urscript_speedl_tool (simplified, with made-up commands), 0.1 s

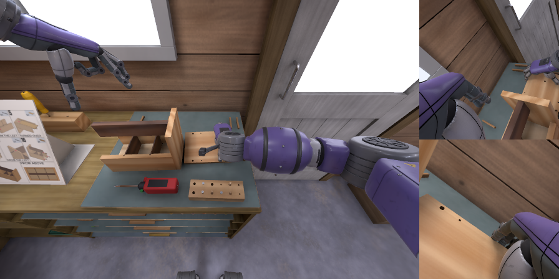R 36 455 384, -2 96 27, -5 -27 96, 96, tips 14 -38 105, 21 101 125, 4 101 125, -12 101 121. L -238 166 285, 0 100 0, -59 0 -81, 96, tips 15 12 123, 24 -102 126, 6 -106 125, -10 -41 66. Base. Head 1 49. Camera 501, 0 75 66, 100 0 0

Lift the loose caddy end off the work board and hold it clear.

right: speedl(in_tool([0.001, -0.001, -0.036, -0.30, -0.04, -0.01]), a=5)
right: rq_move(0)
right: set_thumb([0.000, 0.000, 0.000])
right: set_index([0.000, 0.000, 0.000])
right: set_middle([0.000, 0.000, 0.000])
right: set_ring([0.000, 0.000, 0.000])
left: speedl(in_tool([0.000, 0.000, 0.000, 0.00, 0.00, 0.00]), a=5)
left: rq_move(0)
left: set_thumb([0.000, 0.000, 0.000])
left: set_index([0.000, 0.000, 0.000])
left: set_middle([0.000, 0.000, 0.000])
left: set_ring([0.000, 0.000, 0.000])
set_base([0.000, 0.000, 0.00])
set_head([0.00, 0.00])
